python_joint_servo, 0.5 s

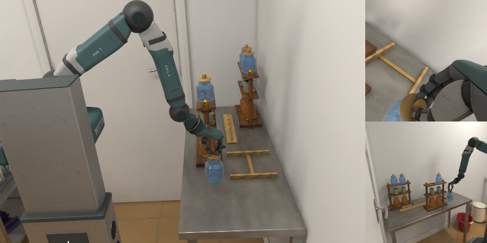R joints 77 50 119 -28 16, 196 -490 150, 17 0 -98, 0 -100 0, 10, tips 15 33 124, 24 59 125, 6 57 125. Torso joints 781. Base. Camera -968 -463 847, 90 6 -43, 3 -100 -9
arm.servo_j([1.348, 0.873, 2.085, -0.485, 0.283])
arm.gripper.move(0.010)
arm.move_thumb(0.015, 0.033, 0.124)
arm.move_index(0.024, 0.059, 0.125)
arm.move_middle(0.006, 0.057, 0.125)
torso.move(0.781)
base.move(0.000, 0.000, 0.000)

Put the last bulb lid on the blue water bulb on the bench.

arm.servo_j([1.348, 0.912, 2.067, -0.507, 0.282])
arm.gripper.move(0.000)
arm.move_thumb(0.016, 0.041, 0.122)
arm.move_index(0.023, 0.054, 0.123)
arm.move_middle(0.006, 0.054, 0.123)
